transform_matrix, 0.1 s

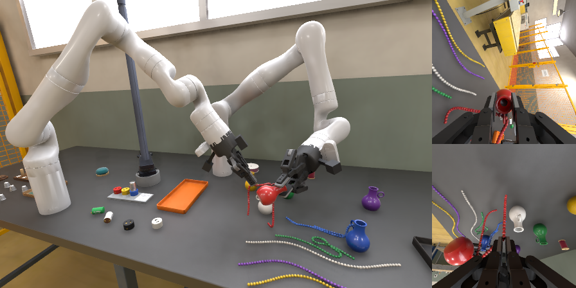R 406 273 135, 32 48 -82, -87 49 -5, 4. L 506 319 145, 35 -89 -30, -6 -34 94, 24. Camera 883 -5 397, -90 34 -28, 36 93 -5
right matrix: -0.376 -0.870 0.319 0.406 -0.729 0.490 0.478 0.273 -0.572 -0.053 -0.818 0.135; gripper: 0.004
left matrix: 0.936 -0.059 0.348 0.506 0.309 -0.341 -0.888 0.319 0.170 0.938 -0.301 0.145; gripper: 0.024

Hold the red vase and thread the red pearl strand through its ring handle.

right matrix: -0.376 -0.871 0.317 0.407 -0.728 0.489 0.480 0.273 -0.573 -0.050 -0.818 0.121; gripper: 0.000
left matrix: 0.936 -0.059 0.347 0.506 0.309 -0.338 -0.889 0.319 0.170 0.939 -0.298 0.145; gripper: 0.000
